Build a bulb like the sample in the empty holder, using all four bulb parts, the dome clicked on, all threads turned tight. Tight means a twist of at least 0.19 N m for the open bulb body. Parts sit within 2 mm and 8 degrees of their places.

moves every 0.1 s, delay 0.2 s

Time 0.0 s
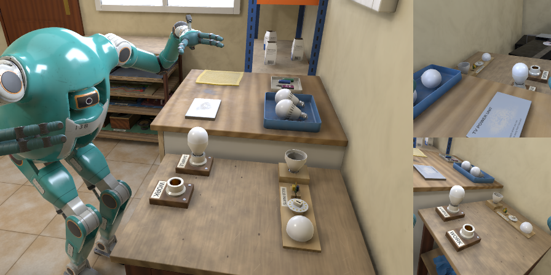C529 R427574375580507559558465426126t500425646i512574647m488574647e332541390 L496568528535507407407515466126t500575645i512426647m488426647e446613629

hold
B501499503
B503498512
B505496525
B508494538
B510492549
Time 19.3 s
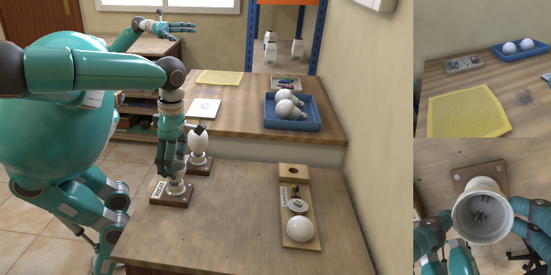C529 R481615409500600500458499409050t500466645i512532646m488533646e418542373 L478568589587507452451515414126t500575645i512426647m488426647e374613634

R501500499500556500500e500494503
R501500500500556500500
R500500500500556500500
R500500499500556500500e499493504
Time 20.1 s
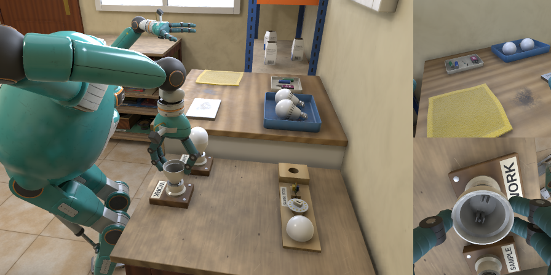C529 R481615409500600500413500549050t500466645i512533646m488533646e417537376 L478568589587507452451515414126t500575645i512426647m488426647e374613634

R500500500500531500500
R500499500500524500500
R500500499500522500500
R500500499501521500500e499498501
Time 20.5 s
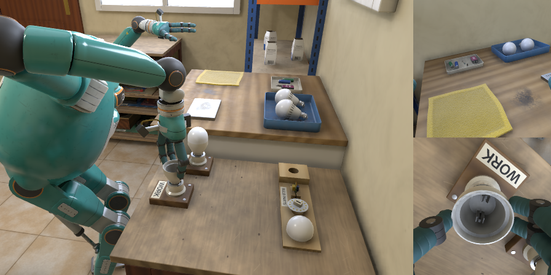C529 R481615409500600500456500590050t500466645i512532646m488533646e417534377 L478568589587507452451515414126t500575645i512426647m488426647e374613634

R500499500500521500500
R500500500500521500500
R500500500500521500500
R500499500500521500500
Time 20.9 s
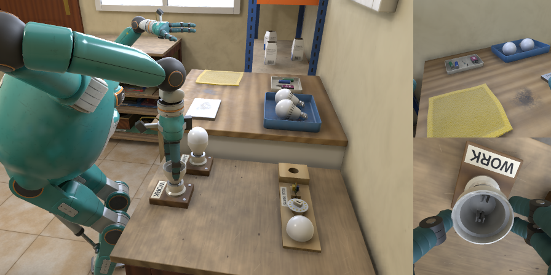C529 R481615409500600500486500599050t500466645i512533646m488533646e417532378 L478568589587507452451515414126t500575645i512426647m488426647e373613633

R500500500500522500500e499498502
R500500500500521500500
R500499500500516500500
R500500500500511500500
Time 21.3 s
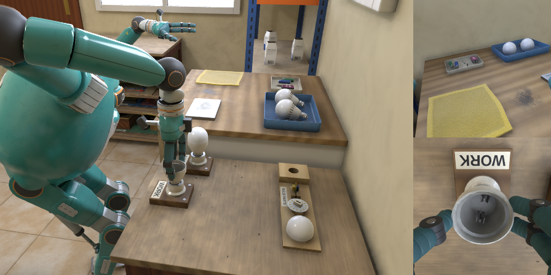C529 R481615409500600500517500599050t500466645i512532646m488533646e417531380 L478569589587507452451515414126t500575645i512426647m488426647e373613634

R500500500500495500500
hold
hold
hold
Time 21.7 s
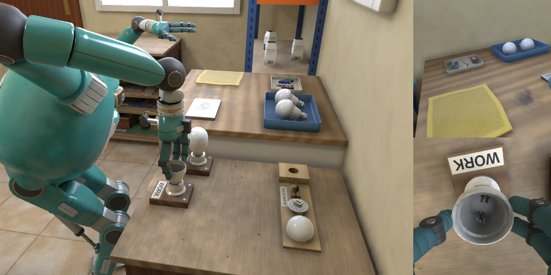C529 R481615409500600500527500596050t500466645i512532646m488533646e417530380 L478568589587507452451515414126t500575645i512426647m488426647e374613634

hold
R500499500t500512498i500491499m500491499
R500497500t500499500i500499500m500499500
R500493500t500498500i500501500m500501500
R500489500t500497500i500502500m500502500
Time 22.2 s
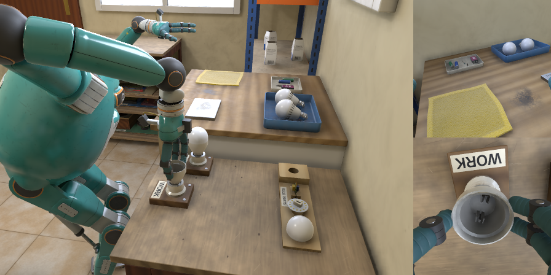C529 R481615409500600500525500597050t500466645i512533647m488533647e417530380 L478568589587507452451515414126t500575645i512426647m488426647e374613634

R500488500t500497500i500504500m500503500e495503498
R500490500t500493500i500508500m500508500e496506496
Ri500508500
R500499500
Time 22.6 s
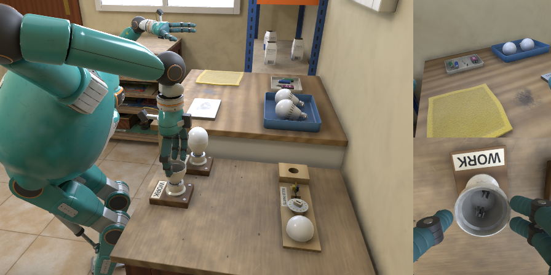C529 R481611409500600500524500597056t500462645i512535647m488535647e416530380 L478568589587507452451515414126t500575645i512426647m488426647e374613634

hold
hold
R504495500500492500500t500504500i500496500m500496500
R511491500499482499500t500512500i500488500m500488500
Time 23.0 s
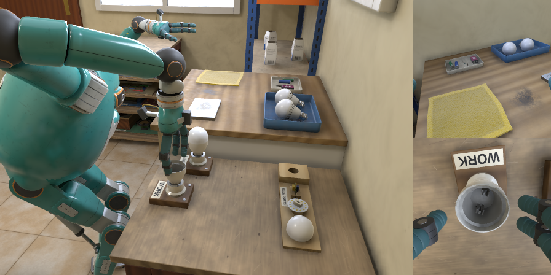C529 R481610409500600500524500597069t500456645i512542647m488542647e416531379 L478568589587507452451515414126t500575645i512426647m488426647e374613634

R522492501497467495500t500512500
R530495502494455492500t500512500i500488500m500488500
R532498502489448489500t500503499i500497499m500497499e516513492
R531501502485446487500t500503500i500497500m500497500e511511493
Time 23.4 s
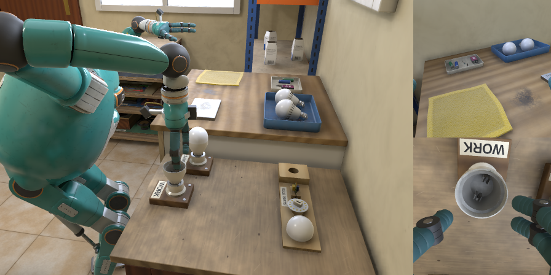C529 R486608409503600498498502600052t500465646i512534647m488534647e418533378 L478568589587507452451515414126t500575645i512426647m488426647e374613634

R529503502483446488500t500502499i500498499m500498499e509508496
R528503502482446491500t500506499i500495499m500495499e510506498
R528503501480446495500t500501500i500499500m500499500e512507497
R527503501478446498500t500503500i500497500m500497500e515508497
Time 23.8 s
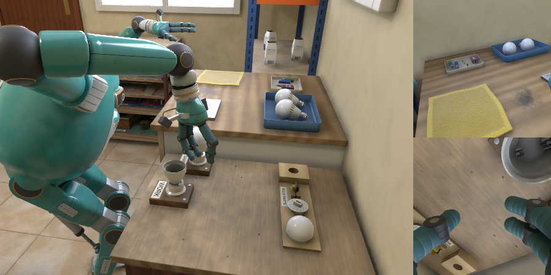C529 R500608409524596489431525568042t500470645i512529647m488529647e424538375 L478568589587507452451515414126t500575645i512426647m488426647e374613634

R527504501478447501500t500500501i500500501m500500501
R527503501479446504500t500499500 L500500500
R527503501478446506500
R527503501478447506500t500499500
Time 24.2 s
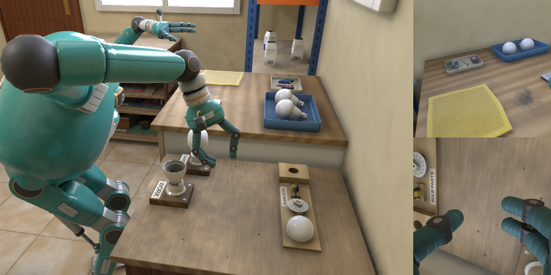C529 R512609410537592486407536489036t500473645i512526646m488526646e431542374 L478568589587507452451515414126t500575645i512426647m488426647e374613634

R527504501478447506500
R527503500478446506500
R528503500478447507500
R529503501478447508500
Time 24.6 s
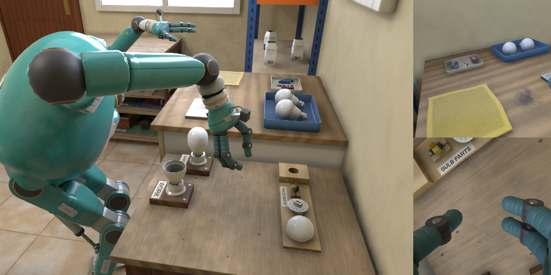C529 R524610410539591487444513418038t500472645i512527647m488527647e441547374 L478568589587507452451515414126t500575645i512426647m488426647e374613634

R529504501480447509500
R529504500481447509500
R530505500483448509500e530520510
R531506501484448510500e532518514
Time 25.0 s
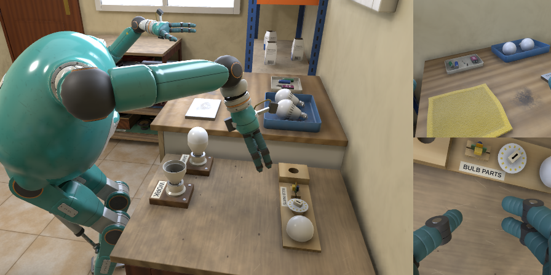C529 R536612410537592490518482403038t500472645i512527647m488527647e452555375 L478569589587507452451515414126t500575645i512426647m488426647e374613634

R532509501485450509500e533519517
R531514500486453507500
R523514500490464505500
R513512500493476503500
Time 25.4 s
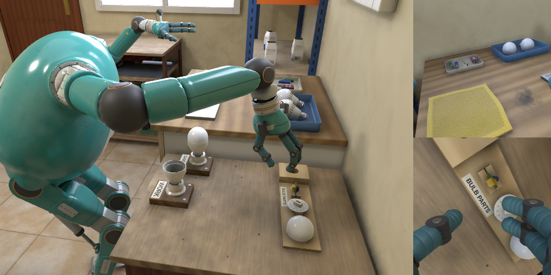C529 R549615410529595493581472449038t500472645i512527647m488527647e466564380 L478569589587507452451515414126t500575645i512426647m488426647e374613634

R506507499496488501500
hold
R500500500500499499500
hold
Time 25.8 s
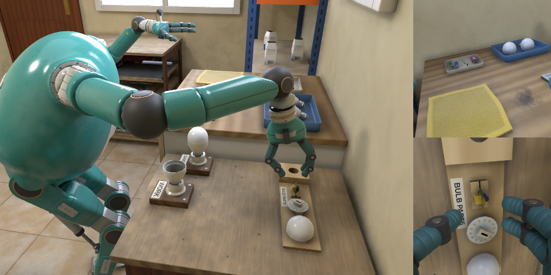C529 R556620410526596493595473486038t500472645i512527647m488527647e472569385 L478568589587507452451515414126t500575645i512426647m488426647e374613634

R499500500500500500500
R500501500t500502501i500497500m500497500
R502504499501501503500t500504501i500494500m500494500
R505509499502501506500t500505500
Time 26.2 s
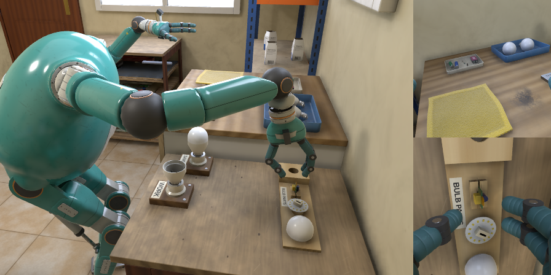C529 R556620410526596494595473487038t500472645i512527647m488527647e472569384 L478568589587507452451515414126t500575645i512426647m488426647e374613634

R507514499503501513500t500506500i500494500m500494500
R507517499504501519500t500506500i500494500m500494500
R504517500504501516500t500505500i500494500m500494500
R501514500503501509500t500506500i500494500m500494500
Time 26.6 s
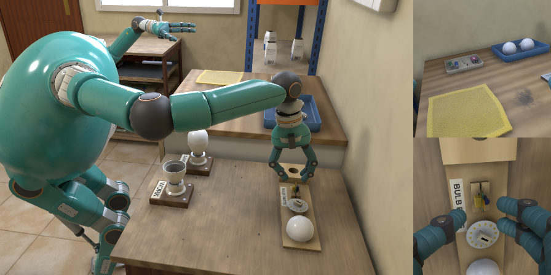C529 R557623410517599496597483485027t500477646i512521647m488521647e477572389 L478568589587507452451515414126t500575645i512426647m488426647e374613634

R500510499501501504500t500506500i500494500m500494500
R500506500t500506500i500494500m500494500
R501503501t500506500i500494500m500494500
Rt500506500i500494500m500494500
